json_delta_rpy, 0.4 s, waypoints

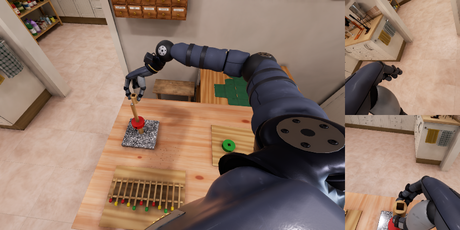R 556 -166 315, -30 41 -86, 82 58 -1, 21, tips 15 28 124, 24 64 125, 6 64 125, -10 42 56, -22 41 51. L 497 384 507, 0 0 -100, -100 0 0, 96, tips 15 12 123, 21 -106 124, 4 -106 125, -13 -107 122, -28 -104 102. Base. Head -35 53. Camera 110 -42 770, 49 -35 -80, -58 -81 0

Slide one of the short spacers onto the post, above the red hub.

{"right": {"position": {"x": 12.4, "y": 15.1, "z": -4.0}, "rotation": {"roll": 0.2, "pitch": -0.2, "yaw": -1.2}, "grip": 0.06, "thumb": {"thumb_x": 1.8, "thumb_y": 16.9, "thumb_z": -5.3}, "index": {"index_x": -1.1, "index_y": -8.9, "index_z": -2.5}, "middle": {"middle_x": -0.3, "middle_y": -8.5, "middle_z": -3.1}, "ring": {"ring_x": -0.1, "ring_y": 0.2, "ring_z": -0.2}, "little": {"little_x": 0.4, "little_y": 0.0, "little_z": -0.1}}, "left": {"position": {"x": 0.0, "y": -0.5, "z": 0.2}}, "head": {"pan": 0.1, "tilt": 0.0}}
